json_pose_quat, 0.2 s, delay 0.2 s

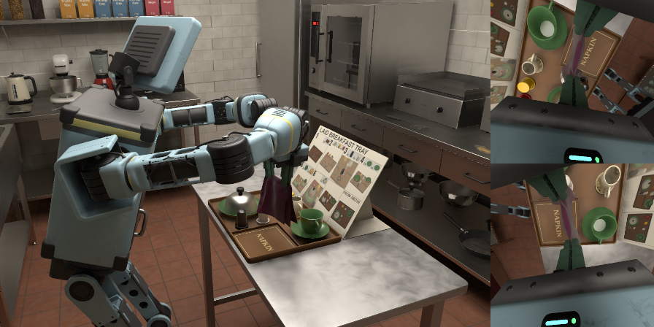R 531 -82 216, -7 15 -99, 91 42 0, 3. L 493 -3 215, 6 -14 -99, -91 -41 1, 3. Base. Camera 303 -1262 742, 8 93 -36, 100 -10 -3
{"right": {"position": [0.531, -0.082, 0.216], "rotation": [0.070, -0.539, -0.838, -0.044], "gripper": 0.003}, "left": {"position": [0.493, -0.003, 0.215], "rotation": [0.044, 0.838, -0.540, 0.062], "gripper": 0.003}, "base": [0.000, 0.000, 0.000]}

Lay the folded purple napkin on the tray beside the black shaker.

{"right": {"position": [0.533, -0.111, 0.156], "rotation": [0.068, -0.601, -0.795, -0.049], "gripper": 0.004}, "left": {"position": [0.505, -0.027, 0.155], "rotation": [0.048, 0.796, -0.600, 0.061], "gripper": 0.005}}
